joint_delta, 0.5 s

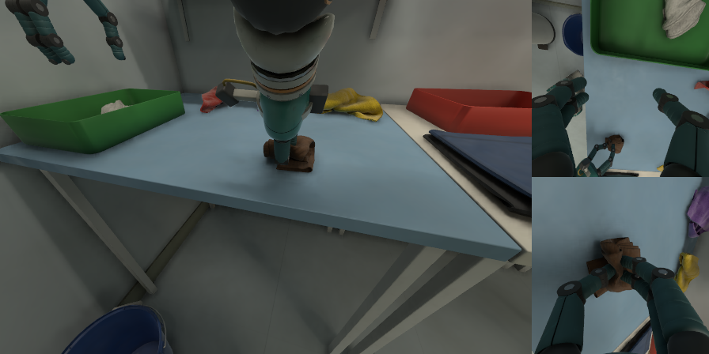R joints 132 40 -127 132 -124 78 -22, 447 -164 41, 55 -32 -77, 66 -39 64, 3, tips 0 -14 145, 12 6 147, -12 5 148. L joints 112 40 -66 56 -92 99 10, 640 125 176, 1 0 -100, 87 -50 0, 90, tips 0 54 145, 12 -53 147, -12 -53 147. Torso joints 411. Base. Head -20 35. Camera 182 -30 176, 77 -28 -58, -34 -94 0

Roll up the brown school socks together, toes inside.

R510517501499510486478522t500492500i500515499m500516499 L500500500500500500500501t500500500i500500500m500500500 B500500500
